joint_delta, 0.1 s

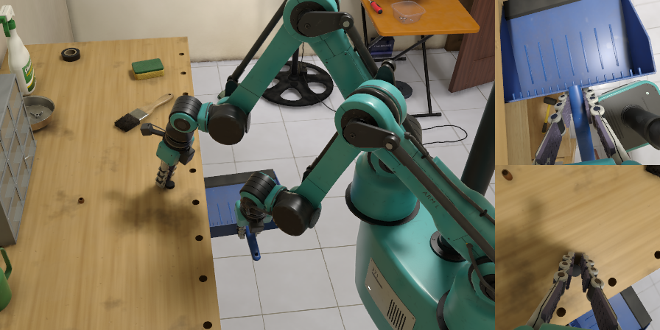R joints 34 35 151 -7 71 21, 466 -510 902, 19 -27 -94, -81 -58 0, 13. L joints -57 56 158 16 74 134, 296 -350 794, -7 -37 -93, -98 18 0, 20. Torso joints 193. Camera 705 594 1933, -29 -69 -66, -93 38 2

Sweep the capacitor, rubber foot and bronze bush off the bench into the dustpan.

R513490510545494361500 L502502495501496497480
